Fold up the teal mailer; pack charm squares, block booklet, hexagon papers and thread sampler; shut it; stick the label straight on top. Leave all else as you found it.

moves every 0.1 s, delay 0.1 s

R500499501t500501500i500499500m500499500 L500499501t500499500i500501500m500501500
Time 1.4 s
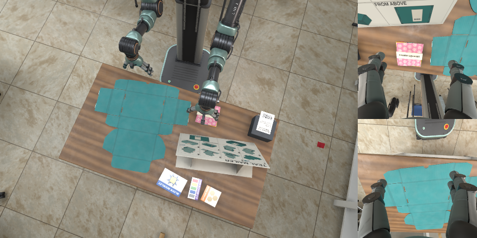C577 R442796390500600500597500477126t500425646i512574647m488574647e464763462 L528790325500600500403500522126t500575645i512426647m488426647e548748400

R495498495498502499500t500509500i500491500m500491500 L507498497500507501500t500491500i500509500m500509500
R488495485495506499500t500512500i500488500m500488500 L518495491500517503500t500488500i500512500m500512500
R480494472493509497500t500511500i500489500m500489500 L529496487499528506500t500489500i500511500m500511500
R476494460490511495500t500508499i500490499m500490499 L536498485498536508500t500491500i500511500m500511500
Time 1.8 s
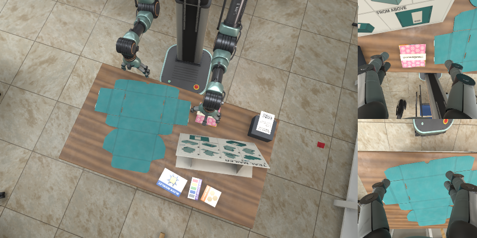C577 R438795383502600494595496470109t500436646i512562647m488562647e455763459 L534789321496600500410496544110t500564646i512437647m488437647e555747397

R473494452489514494500t500507500i500489500m500489500 L540499485497541509500t500493500i500510500m500510500
R472493448488516492500t500506500i500489500m500489500 L540499485496542509500t500494500i500504500m500504500
R472493447488516490500t500506500i500488500m500488500 L539498487494540510500t500495500i500504500m500504500
R472493446487517488500t500507500i500489500m500489500 L540496488492541510500t500500501i500504500m500504500
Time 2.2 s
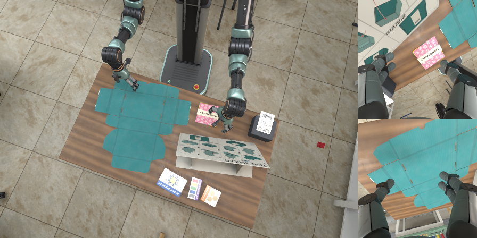C577 R426793361510597477586480452089t500444646i512550647m488550647e437760449 L551789314483598501451490587095t500556646i512445647m488445647e572744392

R472492446487519487500t500507500i500489500m500489500 L541495488490539510500t500488501i500514500m500514500
R473491447488520486500t500508500i500488500m500488500 L540494489489535509500t500498500i500501500m500501500
R473490447488521486500t500509500i500489500m500489500 L533494492491527507500t500487499i500508500m500508500
R473491447488521486500t500509500i500495500m500495500 L519496496494515504500t500504499i500494500m500494500
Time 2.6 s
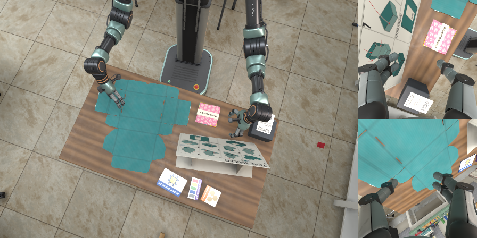C577 R414789337519588457563456436067t500452646i512537647m488537647e425752438 L567787309470595500500501600082t500550647i512452647m488452647e586739389

R474492446488523485500t500509500i500496500m500496500 L508498500497507501500t500504499
R474494446488524486500t500509500
R477495447488525488500t500503499i500495499m500495499
R482496451488524492500t500514497i500487497m500487497
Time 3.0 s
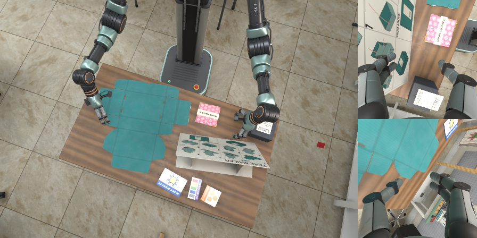C577 R403787314517576437528435429053t500462646i512533647m488533647e422742425 L569787309469595499506503600089t500554646i512448647m488448647e587738389

R489496465491518496500t500503500i500498500m500498500 L500499501
R497498486495508499500t500513498i500493499m500493499
R501499498t500497501i500507501m500507501
hold
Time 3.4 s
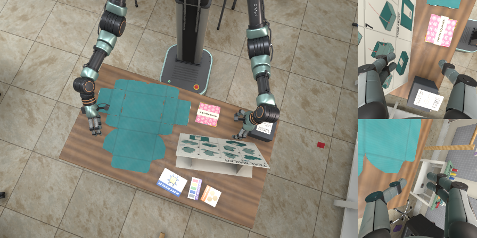C577 R400786304509569429513428432037t500472644i512526646m488526646e423738420 L569787308469595499506503600090t500554646i512448647m488448647e587738389

hold
hold
hold
hold
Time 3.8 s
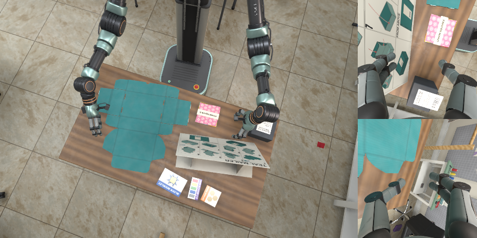C577 R400786304509569429514428432049t500466645i512533646m488533646e423738420 L569787309469595499506503600090t500554646i512447647m488447647e587738389

L500498502
R501497503 L500497503
hold
R500498502
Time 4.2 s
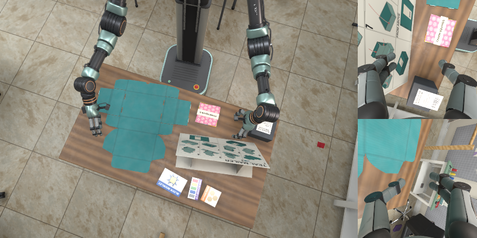C577 R400785304509569429514428432049t500466645i512533646m488533646e423739421 L569786309469595499506503600090t500554646i512447647m488447647e587738389

hold
hold
hold
B499498502
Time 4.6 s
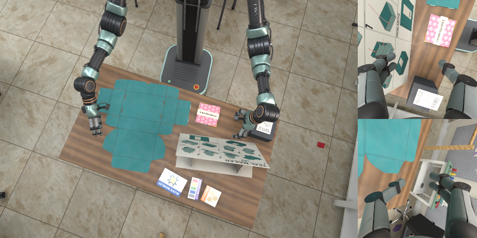C577 R400786304509569429514428432049t500466645i512533646m488533646e423739421 L569786309469595499506503600090t500554646i512447647m488447647e587738389

B497494505
B496489508
B494485511
B492480515
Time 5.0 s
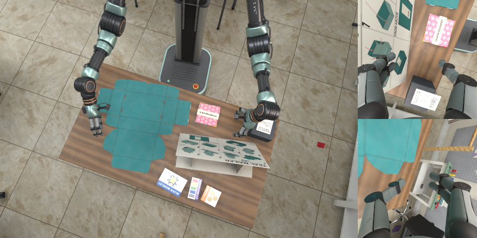C577 R401785304511569429515428432049t500466645i512533646m488533646e421739421 L569786312469595498504503600090t500554646i512447647m488447647e586738393

B490476518
B489472521
B488469523
B487465527
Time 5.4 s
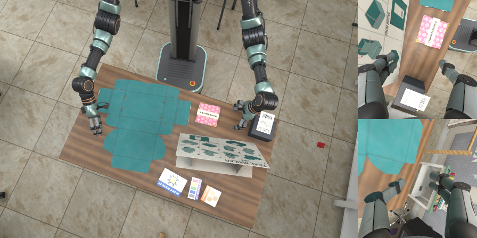C577 R401785305515569430519428433049t500466645i512533646m488533646e414739423 L568786323469595497498503600090t500554646i512447647m488447647e580738405

B485461530
B484457533
B483454535
B482451536
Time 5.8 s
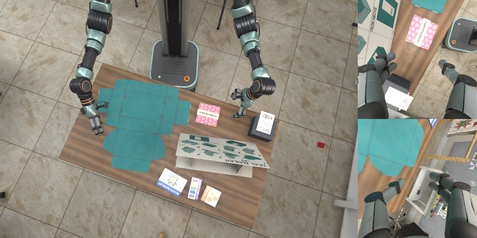C577 R402785305522569431526428436049t500466645i512533646m488533646e404739424 L567786339470595494489503599090t500554646i512447647m488447647e571738422

B480447539
B479444543
B479442544
B478439546
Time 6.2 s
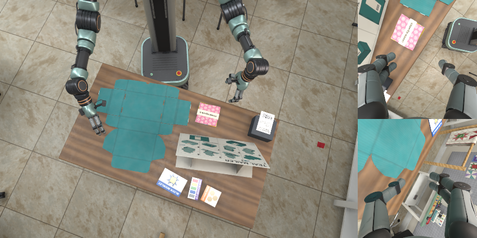C577 R402785306530569434533428439049t500466645i512533646m488533646e390739424 L562786360471595490477503597090t500554646i512447647m488447647e556738442

B477437547
B476435549
B476432551
B476432551
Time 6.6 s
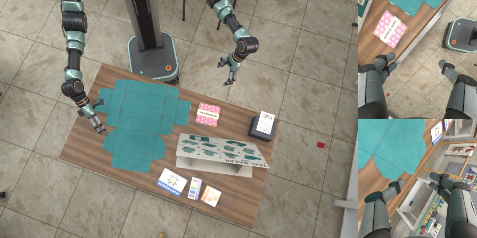C577 R403785307539569439542428445049t500466645i512533646m488533646e374739422 L553786384472595486463503593090t500554646i512447647m488447647e535738464

B475431552
B474429554
B474427555
B474427555
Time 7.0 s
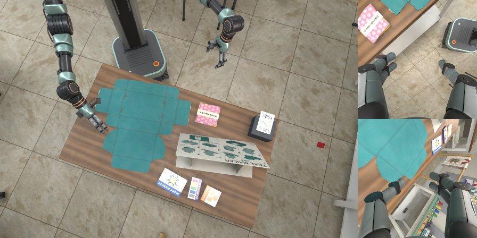C577 R404785308548569446550428452049t500466645i512533646m488533646e357738417 L540786407475595482449503586090t500554646i512447647m488447647e510738484

B474427555
B474427555
B475428554
B474427555
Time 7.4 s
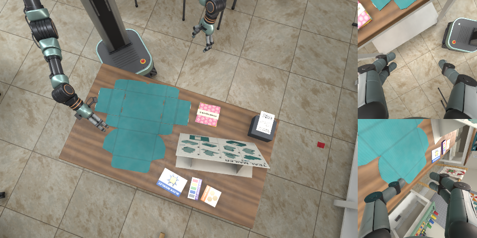C577 R404785309556569455557428461049t500466645i512533646m488533646e340738409 L522786430478595478435503576090t500554646i512447647m488447647e480738500

B475429553
B475429553
B476432551
B476434550
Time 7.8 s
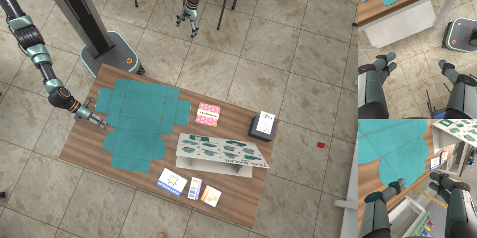C577 R404785310563569464563428470049t500466645i512533646m488533646e326738399 L502786448482595475424503565090t500554646i512447647m488447647e449738511

B476435549
B477436549
B478438547
B479441544
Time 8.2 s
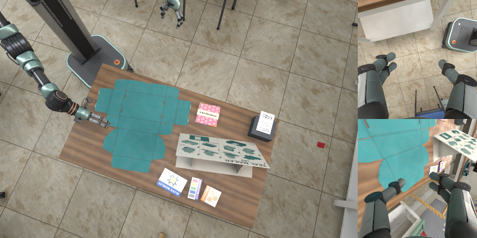C577 R405785312567569474566428480049t500466645i512533646m488533646e314738388 L482786462486595472416503553090t500554646i512447647m488447647e420738516

B479445541
B480447540
B481450538
B483454536
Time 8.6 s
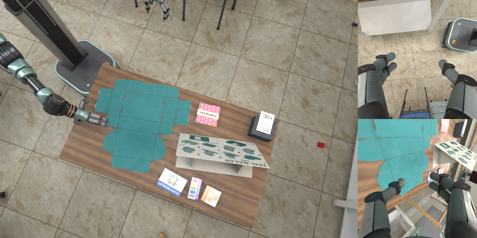C577 R404785312570569482568428487049t500466645i512533646m488533646e305738377 L463786470490595471410503543090t500554646i512447647m488447647e396738518

B484457533
B485460530
B486464527
B487467525
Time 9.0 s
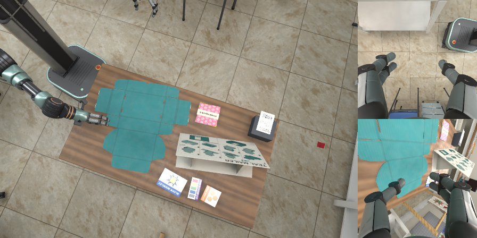C577 R404786313571569488569428494049t500466645i512533646m488533646e300738369 L448786476492595470406503535090t500554646i512447647m488447647e377738517

B489471522
B490476518
B492481515
B494484512
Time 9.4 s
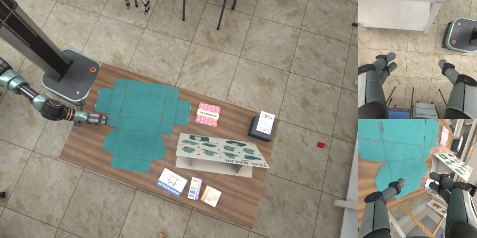C577 R404786313572569493569428498049t500466645i512533646m488533646e297738363 L439786478494595470404503529090t500554646i512447647m488447647e365738515

B496488509
B497492506
hold
hold
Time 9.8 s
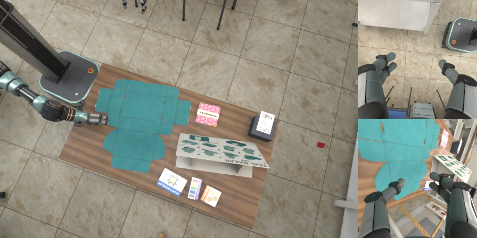C577 R404786313572569494569428499049t500466645i512533646m488533646e296738361 L436786479495595470404503527090t500554646i512447647m488447647e361738515

hold
hold
hold
hold
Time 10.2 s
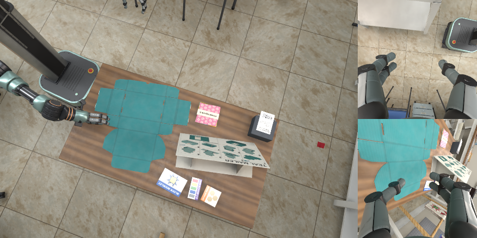C577 R405785314572569494569428499049t500466645i512533646m488533646e296739361 L436786480494595470404503527090t500554646i512447647m488447647e361738515

hold
B503496500
B508489500
B514479500
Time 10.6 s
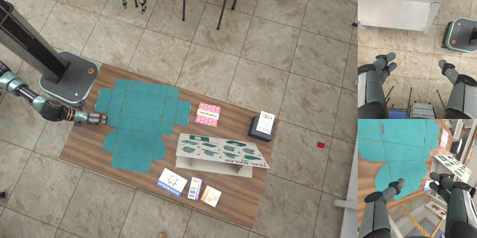C577 R405785312572569494569428499049t500466645i512533646m488533646e296739359 L436786478494595469404503527090t500554646i512447647m488447647e362738513

B519471500
B524463500
B529456500
B533450500
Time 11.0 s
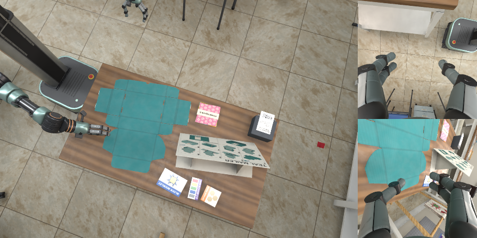C577 R407785294572569494569428499049t500466645i512533646m488533646e299738341 L439786460494595470404503527090t500554646i512447647m488447647e364738495

B536446500
B537444500
B539442500
B538443500
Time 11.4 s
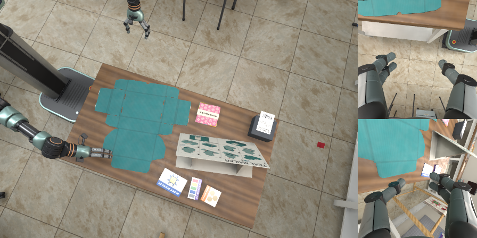C577 R411785266572569494569428499049t500466645i512533646m488533646e303738313 L443786432494595470404503527090t500554646i512447647m488447647e368738467

B537444500
B535447500
B532452500
B528458500
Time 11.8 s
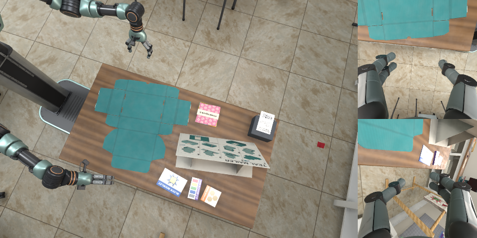C577 R415786238572569494569428499049t500466645i512533646m488533646e306739287 L447786404494595470404503527090t500554646i512447647m488447647e372738440

B524463500
B519471500
B514480500
B507489500
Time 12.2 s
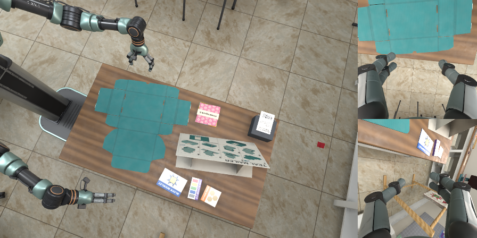C577 R417786223572569494569428499049t500466645i512533646m488533646e308739271 L449786388494595470404503527090t500554646i512447647m488447647e374738425

hold
hold
hold
hold
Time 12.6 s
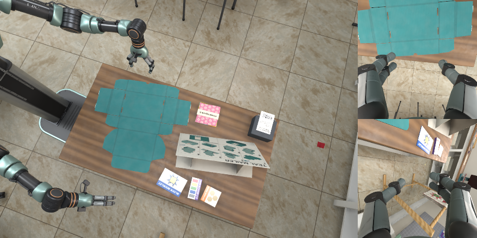C577 R417785223572569494569428499049t500466645i512533646m488533646e308739270 L448786389495595470404503527090t500554646i512447647m488447647e374738424

hold
hold
hold
hold
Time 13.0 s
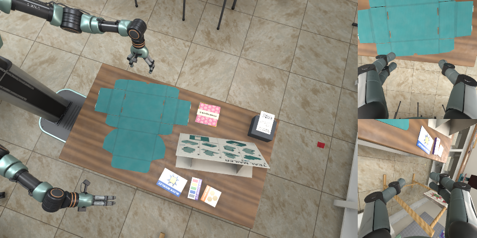C577 R418786222572569494569428499049t500466645i512533646m488533646e309738270 L449786388494595470404503527090t500554646i512447647m488447647e374738424

hold
hold
hold
R499502500e503500500 L499502499e502501498
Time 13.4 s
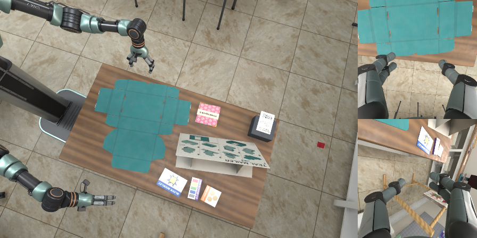C577 R417785223572569494569428499049t500466645i512533646m488533646e309739270 L449786388494595470404503527090t500554646i512447647m488447647e374738424

R499508500e503507500 L499508499e502508498
R499515501e502514500 L498515500e502515498
R499520501e503518500 L499520501e501519498
R499525501e503518500 L499525501e501520497
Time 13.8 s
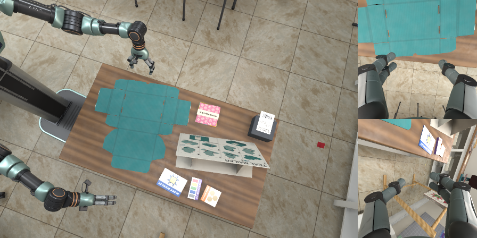C577 R417792223572569494569428499049t500466645i512533646m488533646e309744270 L449793388494595470404503527090t500554646i512447647m488447647e374744423

R499523500e503518500 L499524500e501520497
R498521500e503518499 L498522500e501520497
R498518500e502518499 L498518500e502519498
R498520501e502519500 L498519501e502520498
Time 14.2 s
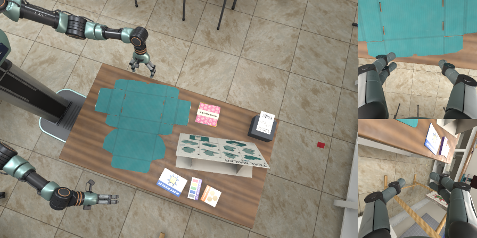C577 R417802222572569494569428499049t500466645i512533646m488533646e309753270 L449803388494595470404503527090t500554646i512447647m488447647e374753423

R499519501e502519500 L499518501e502519498
R499521501e503519500 L499520500e502520498
R499519500e502519499 L499519500e502519498
R498520500e502519499 L499521500e501520498
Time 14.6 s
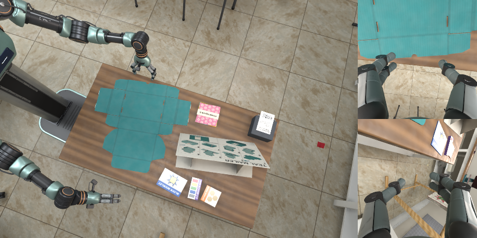C577 R417811223572569494569428499049t500466645i512533646m488533646e309762270 L449812388494595470404503527090t500554646i512447647m488447647e374762423

R498519500e502519499 L499520500e502519498
R498519501e502518500 L498519500e501519498
R499516501e502518500 L498516500e502519499
R499510501e502517499 L499510501e502517499
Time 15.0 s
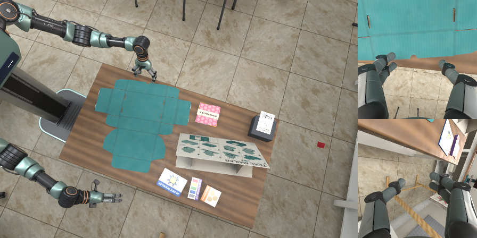C577 R417820223572569494569428499049t500466645i512533646m488533646e309771270 L449820388494595470404503527090t500554646i512447647m488447647e374771423

R499503500 L499503501
L499499500
hold
hold
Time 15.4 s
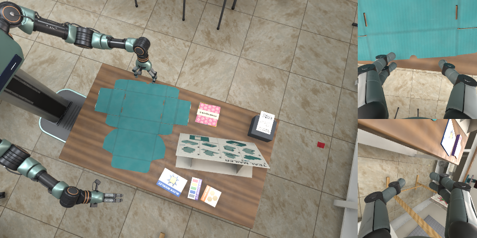C577 R417820222572569494569428499049t500466645i512533646m488533646e309774270 L449821388494595470404503527090t500554646i512447647m488447647e374773424

hold
R505501502506504498500 L505510504
R509501503510507496500 L510519507
R507501503508505497500 L508522505
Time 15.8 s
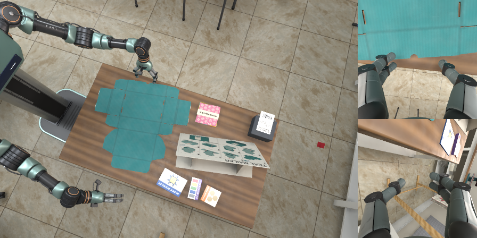C577 R419821223573568495567427490049t500466645i512533646m488533646e310772270 L451825390494595470404503527090t500554646i512447647m488447647e376772423

L502518502
L498510501
L497504499m500499500
L496503489
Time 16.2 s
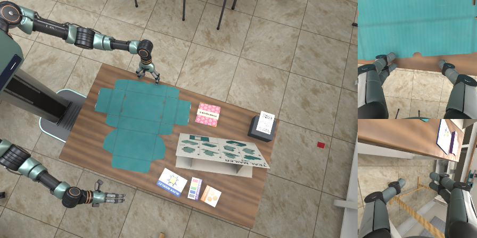C577 R420821223574567496566426487049t500466645i512533646m488533646e311771270 L452830390495595470404504528090t500554646i512447647m488447647e376771421

L495503477
L493503469
L492503467
L491503466
